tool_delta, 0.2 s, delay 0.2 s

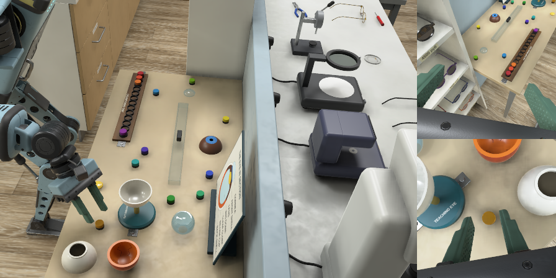R -211 871 676, 44 85 -29, -56 1 -83, 35. L -213 580 1514, 46 58 -67, -89 27 -37, 110. Base. Camera 1781, 5 67 74, 100 -7 0

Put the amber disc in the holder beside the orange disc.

R495502524 L500500500
